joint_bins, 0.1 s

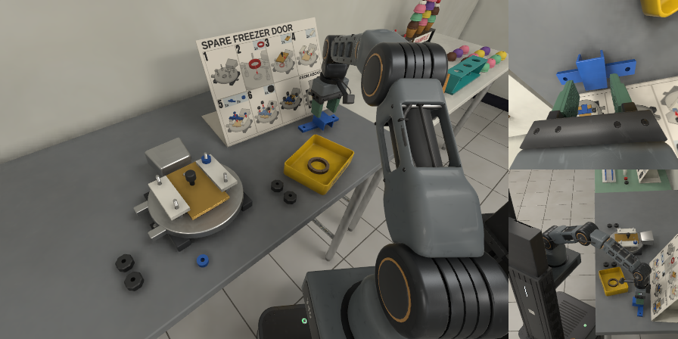R joints 94 54 57 0 69 -27, 14 -601 64, 0 -1 -100, 92 39 0, 52. Torso joints 456. Base. Camera 311 108 529, -8 -70 -71, -100 9 2

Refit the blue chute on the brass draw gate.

128 129 131 128 124 128 140 128 128 128 128
